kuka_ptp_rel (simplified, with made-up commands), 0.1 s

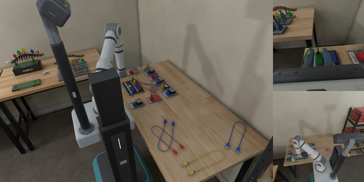R joints 36 49 128 143 64 2, 573 -227 61, 91 0 -41, 0 -100 0, 24. Torso joints 497. Base. Camera -868 101 910, 76 -27 -60, -38 -92 -7

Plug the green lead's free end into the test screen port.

PTP_REL {A1 0.02, A2 -0.03, A3 -0.10, A4 -0.06, A5 -0.12, A6 0.10}
